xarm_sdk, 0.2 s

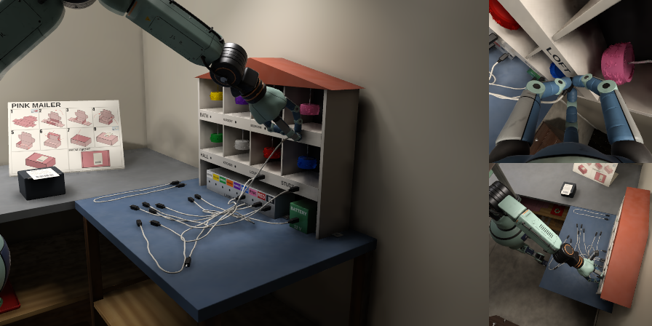R 722 -189 268, 75 -7 -66, 24 -90 37, 9, tips 0 -7 144, 10 6 145, -15 12 148. Base. Camera -18 -975 454, 58 78 -24, 80 -59 1
arm.set_servo_cartesian([722.3, -189.4, 268.0, 150.7, -40.8, 35.0])
arm.set_gripper_position(55)
arm.move_thumb(0.0, -7.0, 144.2)
arm.move_index(10.0, 6.1, 144.9)
arm.move_middle(-14.9, 12.0, 148.0)
base.move(0.0, 0.0, 0.0)

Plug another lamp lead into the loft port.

arm.set_servo_cartesian([720.6, -189.9, 268.5, 148.4, -43.3, 37.6])
arm.set_gripper_position(107)
arm.move_thumb(0.0, -12.0, 144.2)
arm.move_index(15.9, 9.1, 145.0)
arm.move_middle(-19.0, 14.0, 147.0)
base.move(0.1, 0.0, 0.0)
